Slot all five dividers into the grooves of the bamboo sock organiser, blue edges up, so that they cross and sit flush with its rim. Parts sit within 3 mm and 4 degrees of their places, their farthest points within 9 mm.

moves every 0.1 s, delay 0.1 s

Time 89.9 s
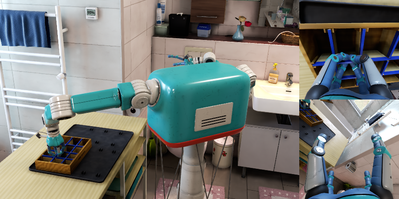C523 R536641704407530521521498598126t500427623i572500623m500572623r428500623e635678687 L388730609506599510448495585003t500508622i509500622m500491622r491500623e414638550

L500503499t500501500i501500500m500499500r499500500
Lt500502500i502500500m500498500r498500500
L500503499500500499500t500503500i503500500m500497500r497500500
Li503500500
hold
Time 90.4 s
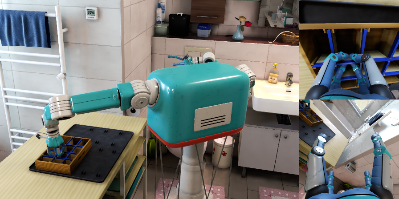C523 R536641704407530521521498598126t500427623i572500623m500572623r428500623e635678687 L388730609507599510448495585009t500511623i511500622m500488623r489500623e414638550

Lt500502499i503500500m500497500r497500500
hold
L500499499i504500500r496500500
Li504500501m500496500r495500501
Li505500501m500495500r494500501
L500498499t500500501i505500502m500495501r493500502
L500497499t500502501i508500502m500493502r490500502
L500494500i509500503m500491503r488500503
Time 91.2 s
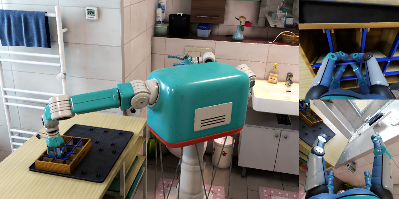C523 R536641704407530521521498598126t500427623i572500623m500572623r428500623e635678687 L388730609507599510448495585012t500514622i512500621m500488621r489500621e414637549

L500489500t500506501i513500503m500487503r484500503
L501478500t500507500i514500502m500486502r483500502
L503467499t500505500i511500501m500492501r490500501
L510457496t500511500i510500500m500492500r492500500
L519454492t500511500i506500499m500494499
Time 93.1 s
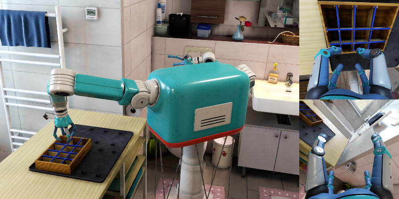C523 R536641704407530521521498598126t500427623i572500623m500572623r428500623e635678687 L402701603507599511448494585050t500531623i532500623m500468623r468500624e419607540

done
